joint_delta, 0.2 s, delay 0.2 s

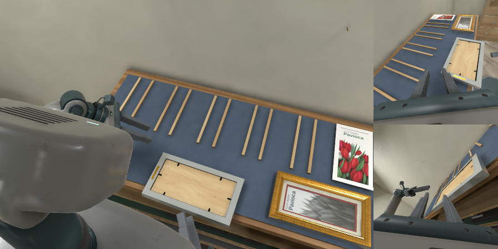R joints -18 33 -55 113 -119 -33 8, 346 -30 73, 84 54 8, 30 -33 -90, 45. L joints 20 49 -33 115 -110 56 -24, 562 184 128, 36 -64 -68, -87 -48 0, 41. Torso joints 773. Base. Camera -16 -173 1004, 59 22 -78, 34 -94 -1

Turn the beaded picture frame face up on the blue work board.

R459358515406515364529500 L374631593545545404521519 B500500500
